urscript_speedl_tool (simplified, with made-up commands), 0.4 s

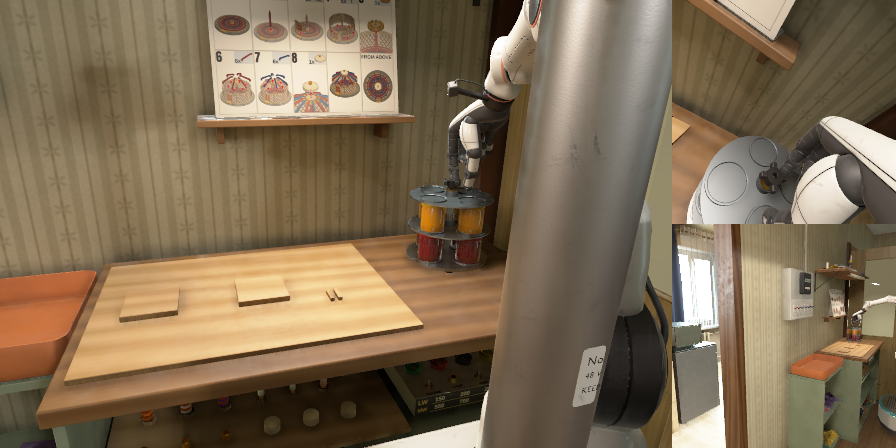R 296 237 1038, -1 100 0, -14 0 99, 30, tips 21 32 177, 22 104 179, 9 62 105, -14 57 94, -30 56 85. Base. Camera 443, 0 32 95, 100 -1 0

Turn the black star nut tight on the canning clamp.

speedl(in_tool([-0.016, -0.071, 0.001, 0.00, 0.00, -0.19]), a=5)
rq_move(201)
set_thumb([0.000, 0.000, 0.000])
set_index([-0.001, -0.004, -0.003])
set_middle([0.000, 0.000, 0.000])
set_ring([0.000, 0.000, 0.000])
set_little([0.000, 0.000, 0.000])
set_base([0.000, 0.000, 0.000])
